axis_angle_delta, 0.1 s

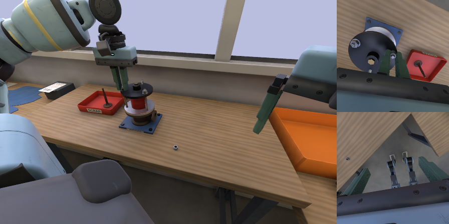R 432 17 207, 0 0 -100, 0 -100 0, 110. L 385 468 163, 0 1 -100, -59 81 0, 12. Camera 203 63 357, 57 58 -58, 71 -70 0

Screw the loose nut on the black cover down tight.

right position: 0.0 0.0 0.0
left position: 0.0 0.0 -0.1; rotation: 0.00 0.00 -1.00 6.5; gripper: 2.2
